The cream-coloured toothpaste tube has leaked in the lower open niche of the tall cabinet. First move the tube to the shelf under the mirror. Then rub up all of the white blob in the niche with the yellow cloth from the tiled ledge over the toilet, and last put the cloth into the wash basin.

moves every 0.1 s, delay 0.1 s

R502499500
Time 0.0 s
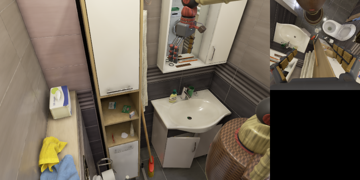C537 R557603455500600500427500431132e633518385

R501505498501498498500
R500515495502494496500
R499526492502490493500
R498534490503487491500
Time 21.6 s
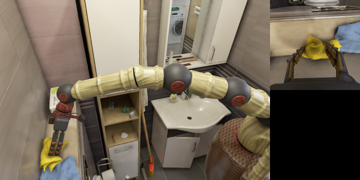C537 R406668371463591482529493404086e536586381

R504497500
hold
hold
hold
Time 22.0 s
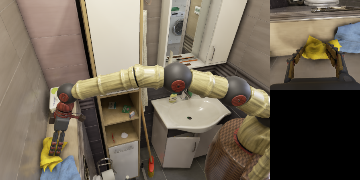C537 R406667371463591482529493404086e536585381

R503500500
R503503500
hold
hold
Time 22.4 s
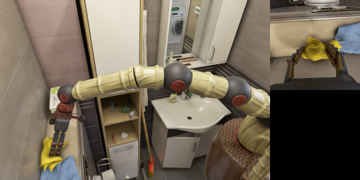C537 R406669371463591482529493404087e536585381

hold
R502501500
R502503500
R503503500
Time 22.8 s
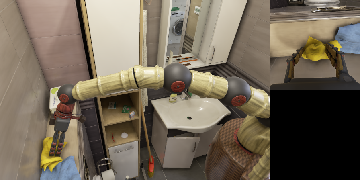C537 R406669371463591482529492404087e536586381

hold
hold
R503501500501500499490
R504501500501500499490
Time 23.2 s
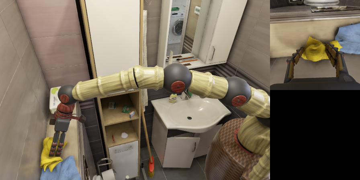C537 R406669371463591481529492404087e536586381

R504500500501500500490
R504499501
R504500501501500500490
R504500501501500500490
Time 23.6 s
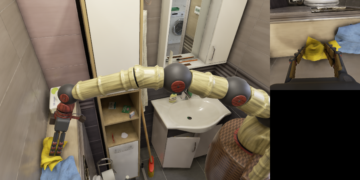C537 R406669371463591481528492404077e536586381

R504499501501500500490
R503499501501500500490
R503500500501500500490
R503501500501500500490
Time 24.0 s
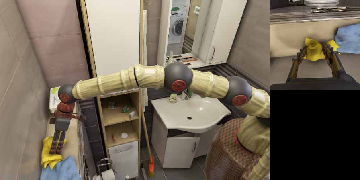C537 R406668371463591482528492404062e536585381

R503501500500500500490
R503501501500500500490
R503501501501500500490
R503501501501500500490
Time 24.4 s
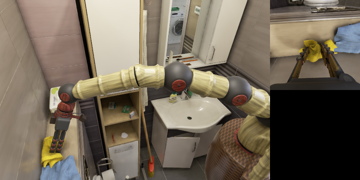C537 R407668371463591481528492404045e536585381

R503501500501500500490
R503502501501500499490
R503502501501500499490
R502502501501500500490
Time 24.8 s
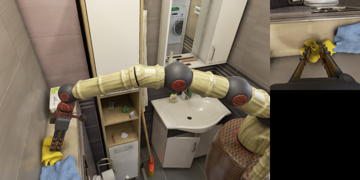C537 R407668371463591481528492404029e536585381

R503502500501500500490
R503502500501500500490
hold
hold
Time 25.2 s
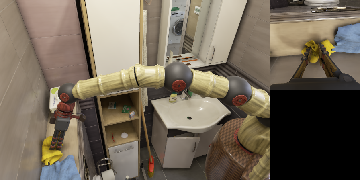C537 R406668371462591482528493404022e536585381

R503502500500500499490
R503502500500500499490
R503503500500500500490
R503503500501500500490
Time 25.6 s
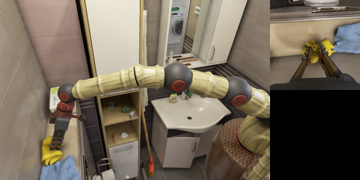C537 R406668371463591481529492404021e536586381

R504501500501500500490
R504494500
R505485501
R507473502
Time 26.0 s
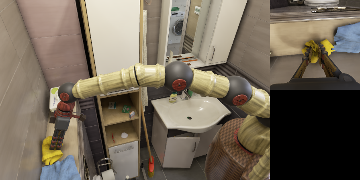C537 R407666371463591482529493404019e537584381

R510463502
R516459503
R523463505
R528469508
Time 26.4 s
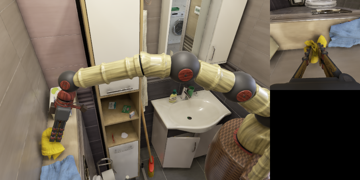C537 R411652373462591482529493404019e541575381

R529475509
R524482507
R517488504
R509495501
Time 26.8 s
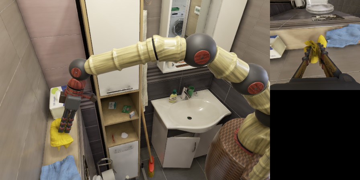C537 R422643376462591482529493404019e551560383

R504498500
hold
hold
hold
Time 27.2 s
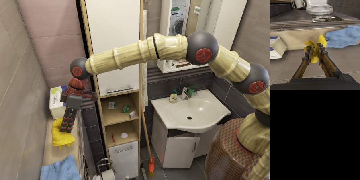C537 R423643376463591482529493404019e552558383

hold
R502497500
R502497500
hold
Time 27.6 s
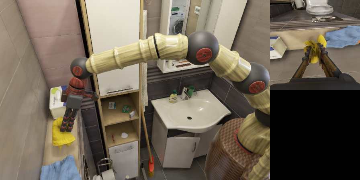C537 R423642376463591482529493404019e553558383

hold
hold
hold
hold
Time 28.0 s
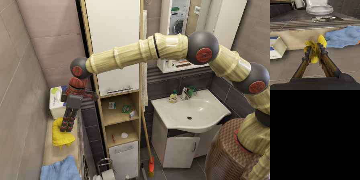C537 R423642376463591482529493404019e553558383

hold
hold
hold
R511494505502498498500
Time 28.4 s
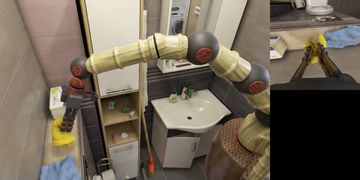C537 R423642376463591482529493404019e553558383

R522491510505496496500
R535489517508493495500
R544493522511491493500
R546501526513490492500
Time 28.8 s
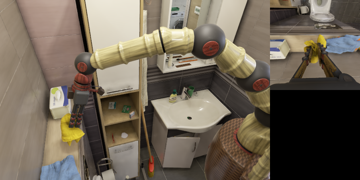C537 R433640382469594488536499407019e557553383

R544512527513489492500
R540524527513489491500
R536531526513489491500
R531537524513489491500
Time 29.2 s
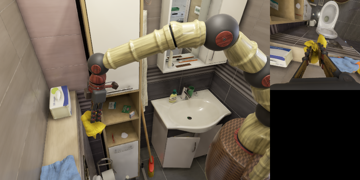C537 R451647393481598502550511414018e564546384

R528539523513489492500
R525542522514489492500
R523544521514489492500
R520545520513489492500
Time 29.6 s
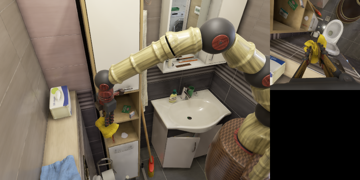C537 R462665403492598518565519427018e563549384

R519546520513489492500
R517547520513489493500
R516547520513489493500
R515547520513489493500
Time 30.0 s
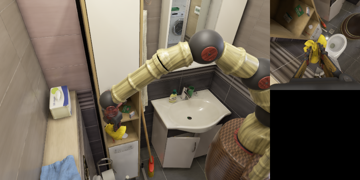C537 R470686412499593535578523442018e556557383

R515547520513489493500
R514547521513488492500
R513547521513488492500
R513547522513489493500
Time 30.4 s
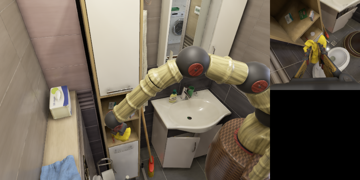C537 R475707422503585552589522460017e548571382

R513546522513489493490
R514546523513489493500
R514546523513488493500
R514545525513488493500
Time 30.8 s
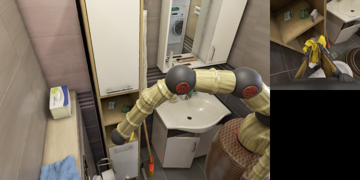C537 R480727431503574568596517478016e541589382

R514545526513488493492
R514544527513488493492
R514543528512489493492
R512540530511490494500
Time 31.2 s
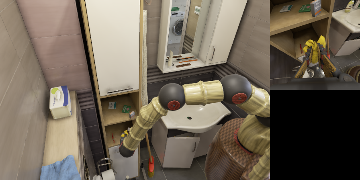C537 R485747443499559580600507496015e536610384

R509537531510491495500e489550516
R502532532506493497500
R495528533503496498500
R489524533
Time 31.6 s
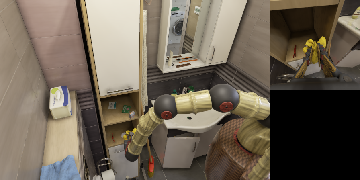C537 R487762457494550586600500507015e533630390

R489524531
R490523524
R491522517
R493520511
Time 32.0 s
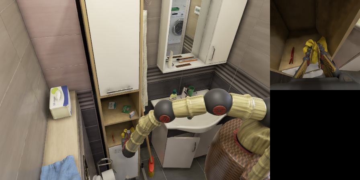C537 R481773469494550587600500507015e535645399

R495518507
R498515504
R501512502
R501506501
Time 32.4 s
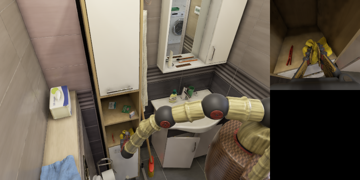C537 R479780472494549587600500507015e537656400

R502503500
hold
hold
R484503511
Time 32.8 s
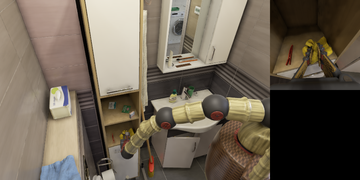C537 R479781472493549587600500508015e537658400

R468504522
R475504533
R493503536
R513503522
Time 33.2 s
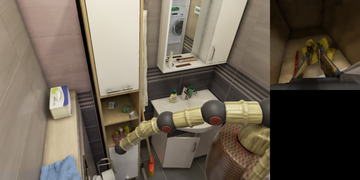C537 R469781482494549587600500507015e540668403

R527503501
R530503477
R525502462
R510501463
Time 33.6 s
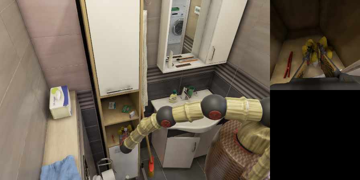C537 R477782480492549587600501509015e539661406

R495501477
R482501501
R476501522
R483500536
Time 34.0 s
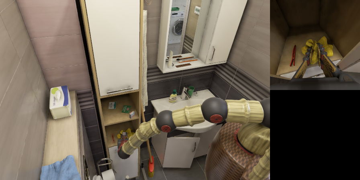C537 R472782475494549587600500507015e538663400

R496500538
R513500521
R525500500
R529500477
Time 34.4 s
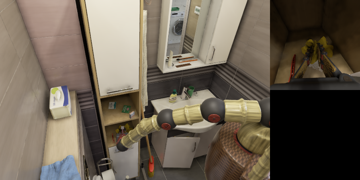C537 R471782486493549587600501508015e541667407

R524500462
R509500463
R494500477
R481501501
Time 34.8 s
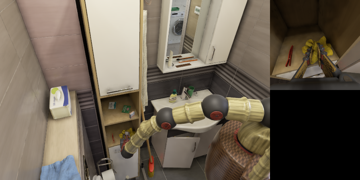C537 R477782473493549587600500508015e538659401

R476500523
R484500536
R496500537
R513500521
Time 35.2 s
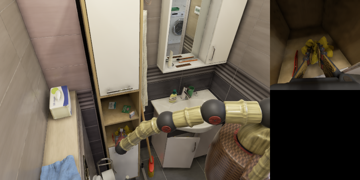C537 R469782483494550587600500507015e540668404

R525500500
R529500477
R524500462
R509500463
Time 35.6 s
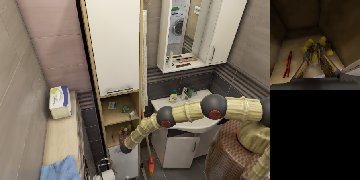C537 R477782480492549587600501508015e539662406

R497499474
R501492486
R513483492
R522473491
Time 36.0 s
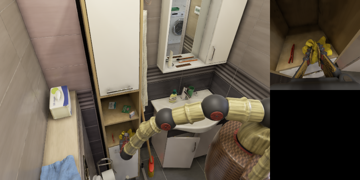C537 R478780470493549587600500508015e537658399

R526468486
R525466475
R524468465500502499500
R528473461500505499500
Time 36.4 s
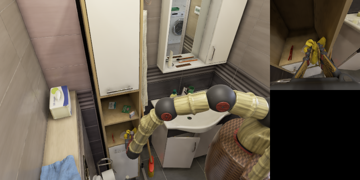C537 R488767462492550586600501509015e535639396

R534480462499509500500
R539488465498511500500
R540492469497512499500
R533496476497511499500
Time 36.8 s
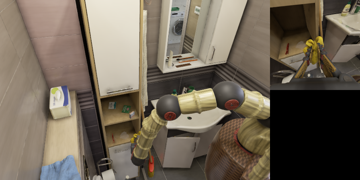C537 R503761445502552585600501497014e535626385

R522497484498509500500
R512498492
R505498497
hold
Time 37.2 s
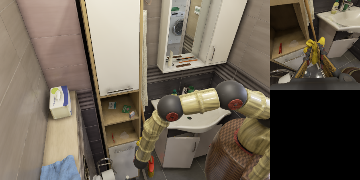C537 R511760440510554583599501488014e535623381

hold
hold
hold
R500499500
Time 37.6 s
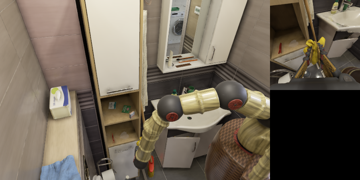C537 R511760439510554583599500487014e535623381

R500499500500501499500
hold
hold
R501498500
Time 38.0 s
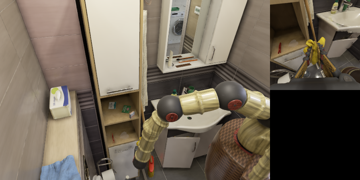C537 R510760439511554583599499487014e535623381

hold
hold
hold
hold
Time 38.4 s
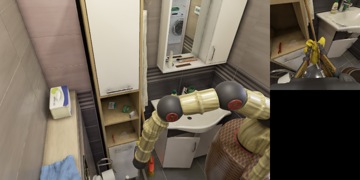C537 R510760439511554583599500487014e535623381

hold
R511492503499501501500
R521486506499502501500
R533479509498503500500
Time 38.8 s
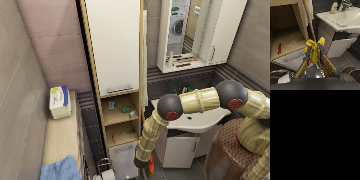C537 R513759440511555583599500487014e535622381

R541475512498504500500
R545473515498504501500
R546474518498505500500
R546476521498505500500
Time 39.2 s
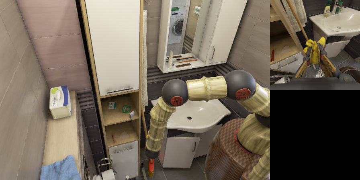C537 R531749446513558580599501483014e539608387

R545478524498505500500
R545481527498505500500
R544483528498505500500
R544486531498504501500
